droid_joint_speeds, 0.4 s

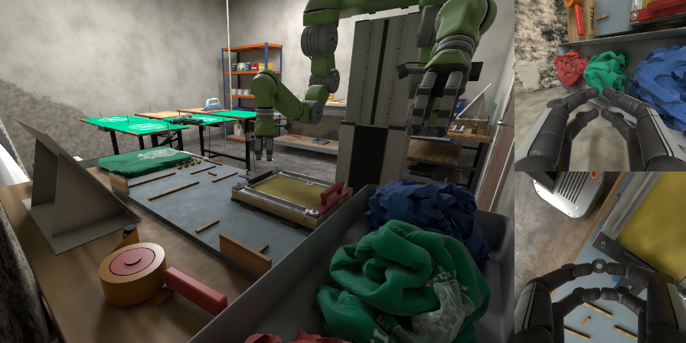R joints 0 -25 59 84 105 164 71, 419 -198 98, 0 -1 -100, 82 57 -1, 14, tips 18 -16 131, 18 14 130, -18 7 127, -18 -7 127. L joints 15 -15 57 103 141 133 122, 533 274 281, 64 0 -77, -77 0 -64, 3, tips 18 10 147, 18 -9 147, -18 -9 147, -18 9 147. Torso joints 744. Base. Camera 1073 334 356, -71 -62 -33, -65 76 -1

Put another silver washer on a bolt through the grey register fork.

[-0.08, 0.13, -0.29, 0.13, 0.12, -0.13, 0.12, 1.00, 0.000, 0.000, 0.000, 0.000, 0.000, 0.000, 0.000, 0.000, 0.000, 0.000, 0.000, 0.000, 0.00, 0.00, 0.00, 0.00, 0.00, 0.00, 0.00, 0.97, 0.000, 0.000, 0.000, 0.000, 0.000, 0.000, 0.000, 0.000, 0.000, 0.000, 0.000, 0.000, 0.000, 0.000, 0.000, 0.000]
